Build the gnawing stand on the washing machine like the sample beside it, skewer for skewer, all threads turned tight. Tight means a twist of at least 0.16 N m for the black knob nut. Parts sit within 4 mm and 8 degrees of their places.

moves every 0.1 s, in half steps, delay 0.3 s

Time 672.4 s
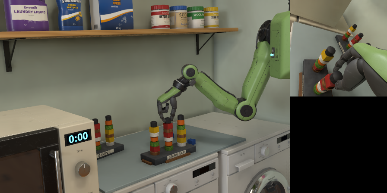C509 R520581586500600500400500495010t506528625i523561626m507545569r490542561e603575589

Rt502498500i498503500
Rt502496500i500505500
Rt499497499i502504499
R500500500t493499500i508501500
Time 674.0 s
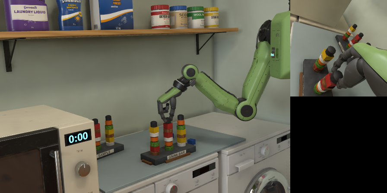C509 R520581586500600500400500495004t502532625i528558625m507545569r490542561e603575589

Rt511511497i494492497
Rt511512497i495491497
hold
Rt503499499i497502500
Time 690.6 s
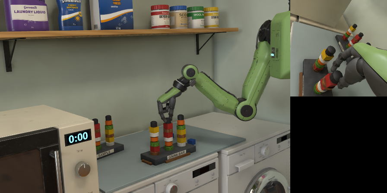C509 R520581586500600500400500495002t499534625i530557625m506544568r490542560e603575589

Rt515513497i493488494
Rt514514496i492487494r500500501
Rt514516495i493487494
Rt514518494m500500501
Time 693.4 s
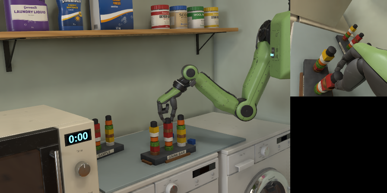C509 R520581586500600500400500495009t505529624i519561625m506544569r490542562e603575589

Rt505496500i500508500
Rt496499500i506503500
Rt488504500i512497500
Rt485508500i514493500
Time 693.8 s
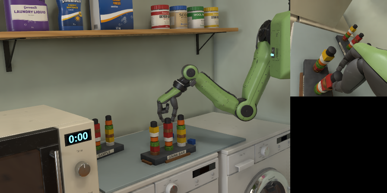C509 R520581586500600500400500495016t512525624i515568625m506544569r490542562e603575589

Rt490509500i510491500
Rt500511500i502489499
Rt510515499i494485497
Rt514517498i491483495
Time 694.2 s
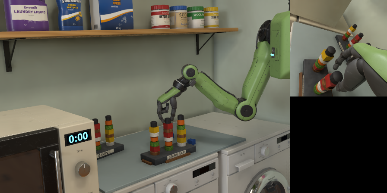C509 R520581586500600500400500495012t499528625i529565625m506544569r490542562e603575589

Rt516511499i493488496
hold
Rt516511498i493489494
Rt517512497i493488494
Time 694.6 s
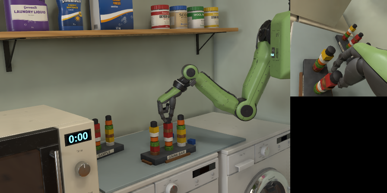C509 R520581586500600500400500495001t499535625i529558625m506544569r490542562e603575589

Rt518513496i493488494
Rt519514496i494487494
Rt519515496
Ri496487495
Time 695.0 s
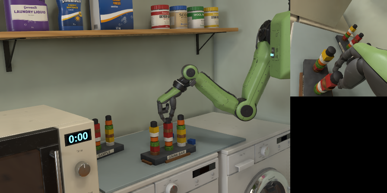C509 R520581586500600500400500495004t500533624i525559625m506544569r490542562e603575589

Rt519516496
Rt514495502i496505501
Rt514493502i497508501
Rt513493502i498508501
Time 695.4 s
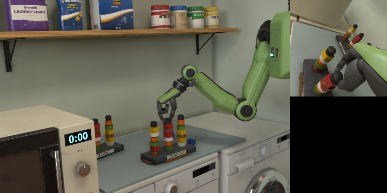C509 R520581586500600500400500495006t500532623i519561625m506544569r490542562e603575589

Rt500498500i503504500
Rt490502500i510499500
Rt485506500i514495500
Rt487508499i513493499
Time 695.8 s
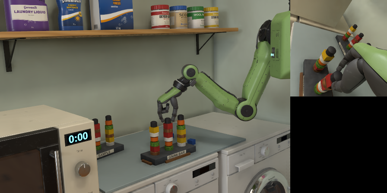C509 R520581586500600500400500495016t512525625i515568626m506544570r490542562e603575589

Rt496510500i505491499
Rt507513499i497487497
Rt513517499i491483495
Rt516512500i492488496
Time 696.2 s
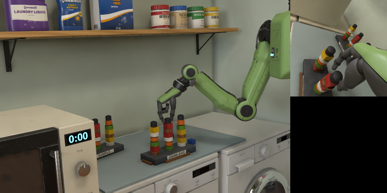C509 R520581586500600500400500495009t497530625i531563625m506544569r490542562e603575589

hold
Rt516511498
Ri495488495
Rt518513496i494488494
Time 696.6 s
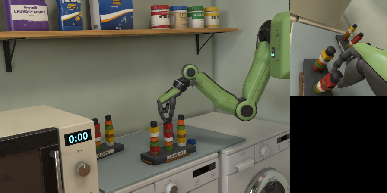C509 R521581586500600500400500495003t500534625i527559625m506544569r490542562e603575589

Rt518514496
Rt519515495i494487494
Ri495487495
Rt519516496
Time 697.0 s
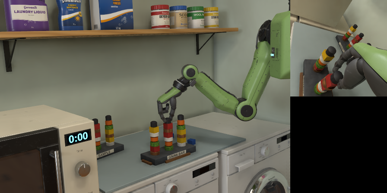C509 R520581586500600500400500495005t500532624i524560625m506544569r490542562e603575589

Rt514515496
Rt514508499i499493497
Rt514497501i498504500
Rt514493502i498509500
Rt510495501
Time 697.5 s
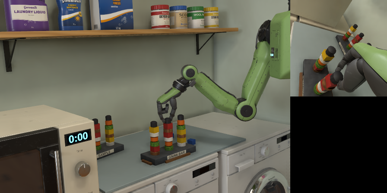C509 R520581586500600500400500495007t501531623i518561625m506544569r490542562e603575589

hold
hold
hold
hold
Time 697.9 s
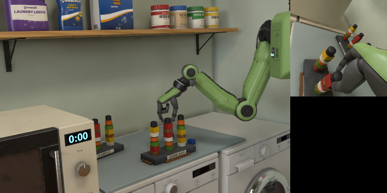C509 R520581586500600500400500495017t513524625i516569625m506544569r490542562e603575589

Rm500500502r500499503
Rt501500500r500499504
Rm500500502
R500500500504494501500m500500502
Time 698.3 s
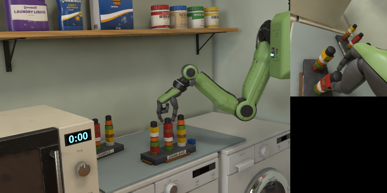C509 R520581586500600500400500495019t514524624i516570625m506544569r490542562e603575589

R501500498507488501500m500500502
R503500497511482502500m500500502
R503500497516476503500m500500502
R503500497519472503500
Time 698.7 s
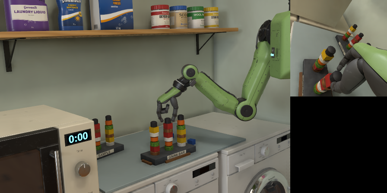C509 R520581586500600501400500494019t515524624i516571625m506544572r490541566e603575589

R501500498517474504500
R501500498515480505500
R503500497510484503500
R501500498506490502500
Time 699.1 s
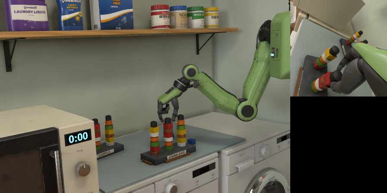C509 R521581586497599512403500477019t515524624i516571625m506544574r490541566e603575588

hold
hold
Rt500502500i499500501
Rt500505500i499497501
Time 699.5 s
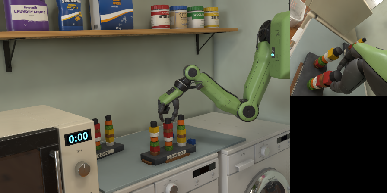C509 R521581586492598519406500465019t515524624i516571625m506544574r490541566e604575587

Rt500505500
Rt500505500i500493500
Rt500499500i500493500
Rt500499500i500495500
Rt501510497i502489497m500500499
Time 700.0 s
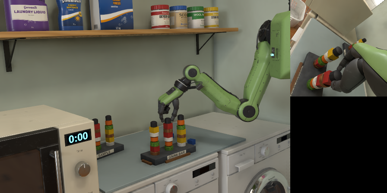C509 R521581586492598519406500465015t515527625i515569626m506544574r490541566e604575587

Rt502524493i504479492m500500497r500500497
Rt504534487i506469486
R503500500t504533487m500500497
Ri505469486m500500497r500500497
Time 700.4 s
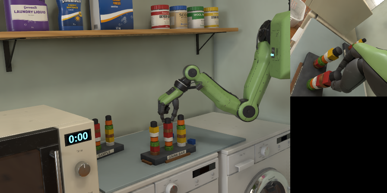C509 R521581586492598519406500465013t515527625i515565626m506544574r490541566e604575587

Rt504532487m500500497
Rm500500497r500500497
hold
R501498498497504497500m500500497r500501497
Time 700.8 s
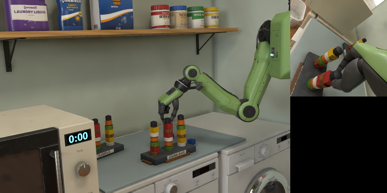C509 R521581586492598519406499465010t515529624i515564625m506544570r490541562e605576587

R502496501493512496500
R502496501488518495500
R502496501484524494500m500500497r500501498
R500496503481528494500
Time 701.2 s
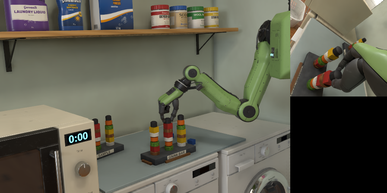C509 R521581587492598519406499465010t515530624i516564626m506544568r490541560e605575587

R502496504483530496500
R502496504481530497500t508532486m500501499r500501499
R500496506481530497500
R502496507482530500500
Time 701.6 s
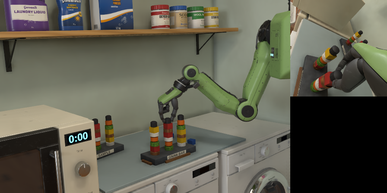C509 R521581586498600508402500482010t513529624i517564626m506544564r490542556e604575588

R502496507483528501500t512532487
R503496505487522500500
R503496505490516499500t516532487
R502496507494512500500
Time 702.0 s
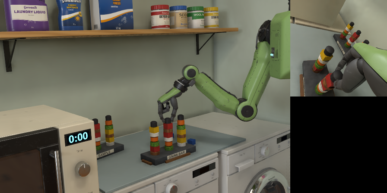C509 R521581586499600494400500504009t509530624i518564626m506545563r490543555e604576590

R502496504497506500500t518532487
R502496504
Rt519532486i503469486
hold
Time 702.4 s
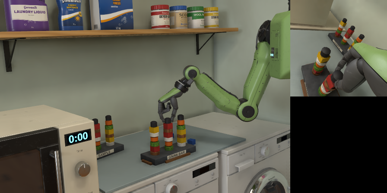C509 R521581586498599486401500516009t507531623i518564626m506545563r490543555e605576591

R502496504497504500500t519533486i503470486
R503496505494508500500
R503496505493512502500t519533485i505471487
R503498505490514502500
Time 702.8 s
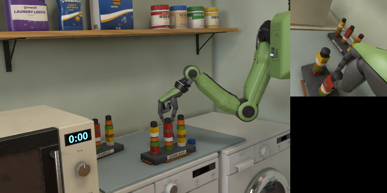C509 R521581586497599486401500517010t509530624i516564626m506545563r490543555e605576591

R503498505492514501500
R503498505492512501500t521534485
R503498505494510500500
hold
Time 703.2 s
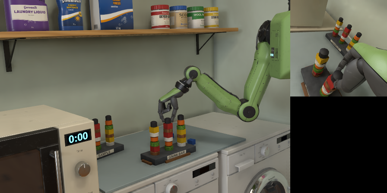C509 R521581586495598482403499523010t509530624i516564626m506545563r490543555e607576591

hold
hold
R500500494500500500500 B500500500
hold
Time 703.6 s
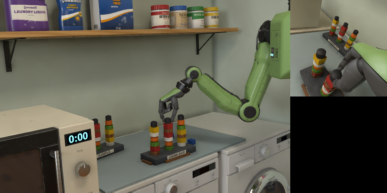C509 R521581587494597478404500529009t513531624i515564625m506545563r490543555e608577592

hold
hold
hold
Rt509517494i502485495
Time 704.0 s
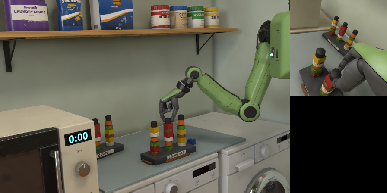C509 R521581588493598479404500528009t514531624i515564625m507545563r490543555e608577592

Rt501500500i500499500
Rt500498500i500501500
Rt501497500i500502500
Rt502497500i500502500
Rt502492500i501505500m500500502r500499502
R500500500t502493500i501506499m500499507r500499505
Rt501496500i500504499m500498507r500499505
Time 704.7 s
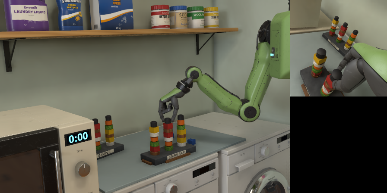C509 R521581587493597479404500529013t513528624i515568626m507545563r490543555e608577592

Ri500499500m500499507r500499505
Rm500500505r500499505
Rr500499504
Rm500500502r500499503
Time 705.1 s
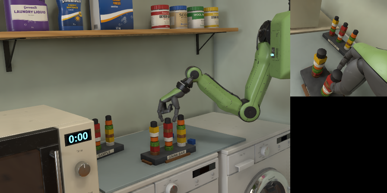C509 R521581587494597479404500529022t515522624i515573625m507544567r490542559e608577592

Rr500499502
Rm500500501
hold
hold
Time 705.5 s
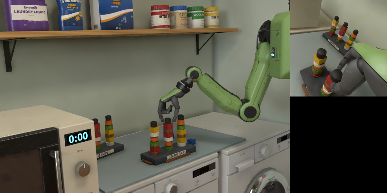C509 R521581587494597479404500529021t515522624i515571626m507543574r490540566e608577592

R498498499504494498500
R496496499510486498500
R497496497515478497500
R498498496518474497500
R498500496518472497500
R498500496520470498500
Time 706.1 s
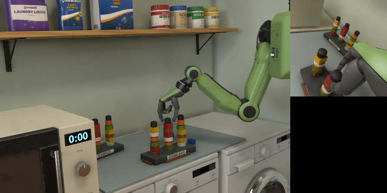C509 R521581587495598482403500524021t515522624i515571626m507543574r490540566e606576592

R498500496521468500500
R498500496520468501500
R501498496520470501500
R501498496519470503500
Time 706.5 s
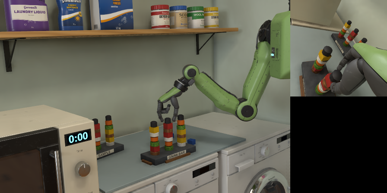C509 R521581587499600493400500506021t515522624i515571626m507543574r490540566e604575590

R501500496520470504500
R501502496519470506500
R501500496518472507500
R503500497516476506500
